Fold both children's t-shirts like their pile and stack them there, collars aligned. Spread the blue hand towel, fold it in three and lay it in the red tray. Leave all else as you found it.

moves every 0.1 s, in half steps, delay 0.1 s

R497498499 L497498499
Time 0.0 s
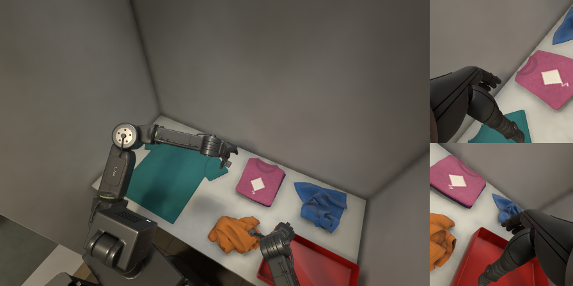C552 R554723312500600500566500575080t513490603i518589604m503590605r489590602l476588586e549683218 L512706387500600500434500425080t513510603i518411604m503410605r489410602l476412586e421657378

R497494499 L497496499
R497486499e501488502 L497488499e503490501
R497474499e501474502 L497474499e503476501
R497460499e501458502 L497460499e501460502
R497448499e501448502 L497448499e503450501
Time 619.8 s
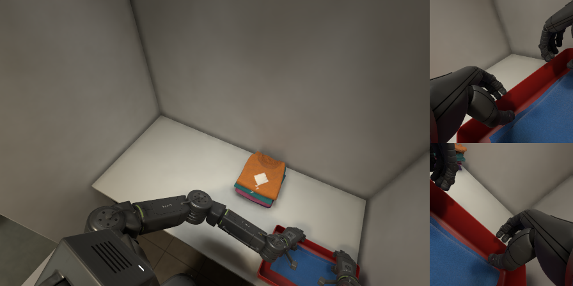C552 R611745295510597522543476587030t512518604i518560605m503561606r489561602l476562592e554686209 L581745311540591494435524428029t512482604i518439605m504440606r490439602l476438592e480698330

hold
R494488499501500497500t500498500i500502500m500502500r500502500l500502500e504490500 L496488500503502498500t500502500i500498500m500498500r500498500l501498500
R493476497i500503500r500503500l500503500 L494478499505502497500
R493460497503500498500t500495500i500505500m500505500r500505500l500506500 L493462497510504496500t500506500i500495500m500494500r500494500l500494500
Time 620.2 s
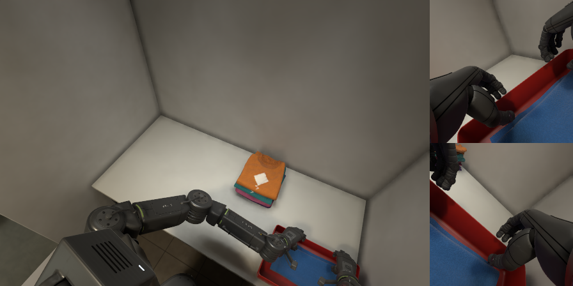C552 R611745295511597522543475587032t512517604i518561605m503562606r489562602l476563592e554685208 L581744312541591495435525428031t512483604i518438605m504439606r490438602l477437592e480698330

R492450495505500497500t500498500i500502500m500502500r500502500l501502500 L491454496511506495500t500502500i500498500m500498500r500498500l500498500
R492448495505500497500t500493500i500506500m500506500r500506500l501506500 L491448496512506497500t500506500i500494500m500494500r500494500l500494500
R491450494505500497500t500498500i500502500m500502500r500502500l500501500 L490450495511506495500t500502500i500498500m500498500r500498500l500498500
R491456496506500499500t500493500i500506500m500506500r500506500l500506500 L491454496511506495500t500507500i500494500m500493500r500493500l500494500
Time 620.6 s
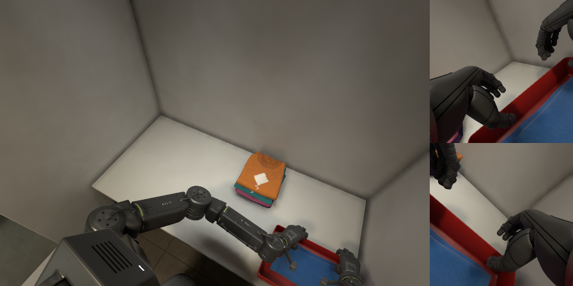C552 R611737294513596524542472586042t512512604i518567606m503567606r489567602l477570592e555681204 L580737311543590499433531432041t512487605i518433605m504434606r490433602l477431592e480697333

R492460495t501498500i500502500m500501500r500501500l500502500 L491462496511506495500t501502500i500499500m500499500r500499500l500498500e501482513
R491462496505500497500t501493500i500506500m500506500r500506500l500505499 L491464496510506496500t501507500i500494500m500494500r500494500l501497500
R491464496t500498500i500502500m500502500r500502500l500501500 L490466495508506497500t500502500i500498500m500498500r500498500l500499500
R491466496505500497500t500493500i500507500m500507500r500507500l500506498 L488468496508504497500t500507500i500493500m500493500r500493500l500494498
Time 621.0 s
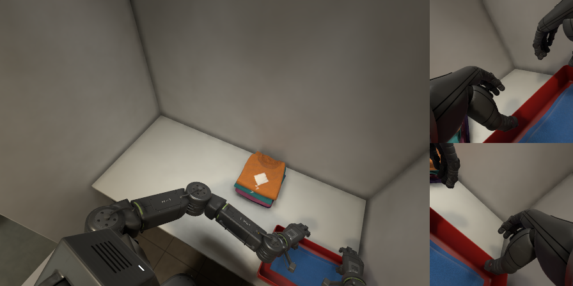C552 R610730293514595527542469585052t513507605i518572606m503572606r489572603l477574592e555678201 L579730310545589503432537437052t513493605i518429605m504429606r490428602l477427592e479694336

R491468496t500498500i500502500m500502500r500502500l500502500 L488468496508504497500t500502500i500498500m500498500r500498500l500498499
R491468496504500500500t500493500i500507500m500507500r500507500l500505498 L488468496510504496500t500507500i500493500m500493500r500493500l500493498
R491468496504500500500t500497500i500503500m500503500r500503500l500503499 L488468496510506496500t500503500i500497500m500497500r500497500l500499500
R491468496505500497500t500492500i500507500m500508500r500508499l500506497 L488470496508506497500t500508500i500493500m500492500r500493500l500495498
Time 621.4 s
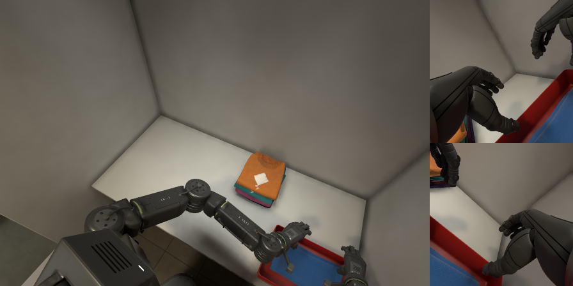C552 R609725293515594530542467585064t513501605i518578606m503577606r489578603l477579590e555677198 L578725310547588507431541441063t513498605i518423606m503423606r489422603l477421590e479692338

R491470496t500497500i500503500m500503500r500503499l500503499 L487472499508506497500t500503500i500497500m500497500r500497500
R491472496503500498500t500493499i500507499m500508499r500508500l500506497 L487474499508504497500t500507499i500493499m500493499r500493500l500493497
R491474496503500498500t500497500i500504500m500504500r500504500l500505498e502486492 L486474497507504496500t500504500i500496500m500496500r500496499l500496498
R492476498503500498500t500492498i500508498m500509499r500507499l500507496 L486476497505504497500t500508498i500492498m500492499r500492499l500494496e500486512
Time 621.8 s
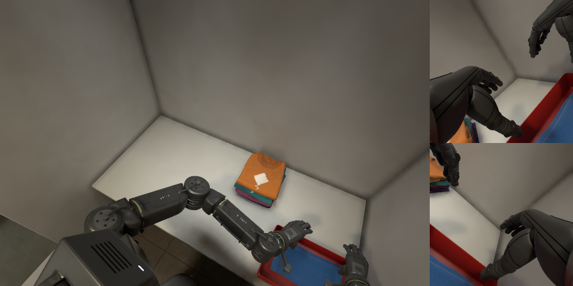C552 R608720292516593532541464584077t513495604i518585605m503584605r489585602l477584588e555675195 L576720309548587509430545445076t513505604i518416605m503416605r489415603l477416588e478690340

R492476498503500498500t500497499i500501500m500502500r500501500l500502499 L486478497505504497500t500502500i500499500m500498500r500498500l500499499
R490480499503500498500t500494498i500505498m500506498r500506499l500502498 L486480497506504499500t500505498i500496498m500494498r500494499l500495497
R489480497503502498500t500497499i500501500m500501500r500501500 L485482498506504499500t500502500i500497499m500498500r500498500l500498499
R489482497503502498500t500494497i500506496m500506497r500506497l500504498 L485482498506504499500t500507496i500489495m500493497r500493496l500494496
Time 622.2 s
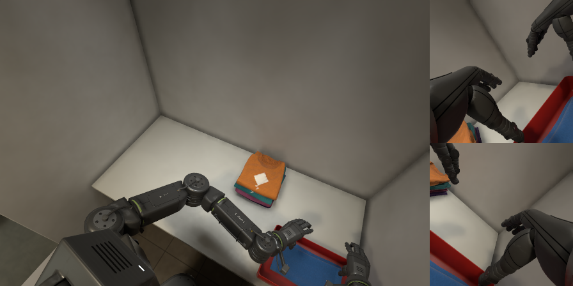C552 R607717292517593534541462583080t512488603i518589604m503591605r489591602l477586587e555673193 L574717309550586511429548448080t513511603i518413605m503410604r489409602l477411585e478688342

R489484497t500499499i500503498m500502499r500503499 L485486498503504498500t500503498i500496497m500498499r500498499l500498499
R490488499503500498500t500494496i500508495m500507495r500508496l499509494 L485488498503504498500t500507496i500490494m500493496r500493496l500494495
R490492499t500498499i500501500m501500500r501500500l499503498 L485492498502504499500t500502500i500500499m500501501r500501501l500501501
Rt500495498i500504498m500505498r500504497l500504497 L485494498503504501500t500504498i500495496m500496498r500497498l500497498
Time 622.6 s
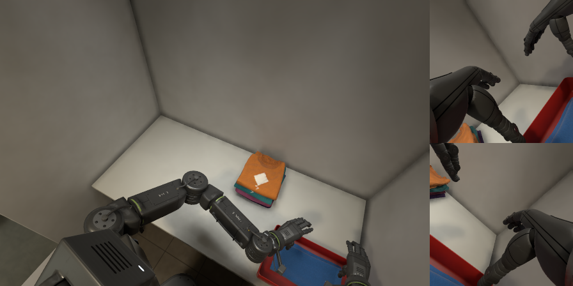C552 R606714291518592535541460582080t512483600i518595600m503596601r489597599l477592583e555672191 L572714308551585512428550451080t513517600i518406602m503404602r489404599l477407582e477688344

R493496500503502501500t499493495i500508494m500509494r500507495l500506495 L487496499t501506495i500494495m500492494r500493495l499493493
Rt498488491i500513490m500512491r500513490l498513487 Lt499511492i500487491m500488491r500486490l498489489
Rt498490491i500512491m500510492 Lt498511490i500486489m500490492
Rt501494494m500507494r500508494l498506493 Lt500507493i500490492m500492494r500493494
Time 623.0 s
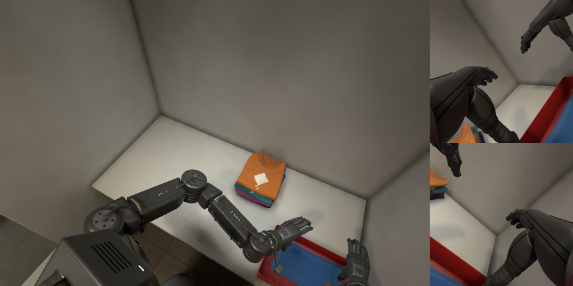C552 R606714291518591536542459581080t511475595i518605594m503606595r489606592l475601574e554672190 L570714308551585512427550453080t512526595i518398596m503395595r489394592l476401577e476687345

Rr500504497l499502497 Lt501504496r500497497
Rt502498498 Lt501501498l499497497
hold
Ll499497496 B497501503
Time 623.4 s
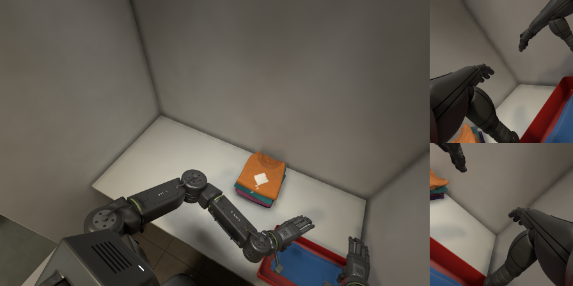C552 R606714291518591536542459581080t513469589i518610590m503611591r489611588l475603572e554673190 L570714308551585512427550453080t513531589i518390590m503389591r489389588l475397573e476687345

R496498500 Ll499498497 B489504512
B477507524
B464510536
B453513547
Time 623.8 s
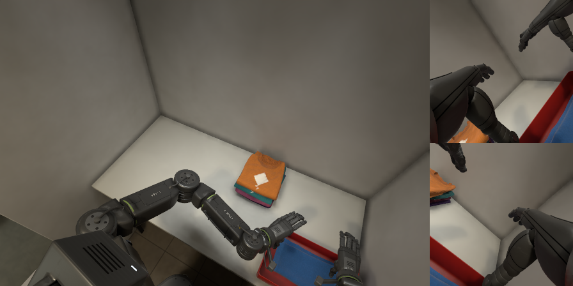C552 R598715297516591537538459583080t513469589i518610590m503611590r489611588l475603572e552672193 L562715312550586515429549449080t513531588i518390590m503389591r489389588l475397572e468687345

B445515555
B440516561
B438517564
B438517564
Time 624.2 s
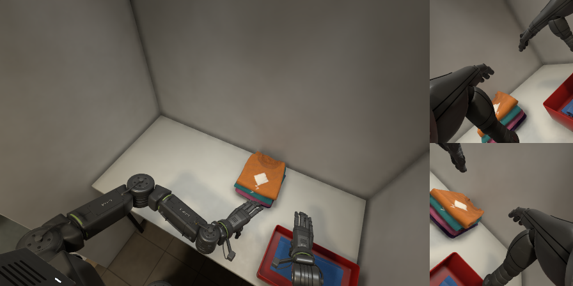C552 R563714314510591540523459588080t513469589i518610590m503611590r489611588l475604572e537672203 L524714323547585523439550438080t513531588i518390590m503389591r489389588l475397572e430687340

B440516561
B445514556
B454513548
B464510537
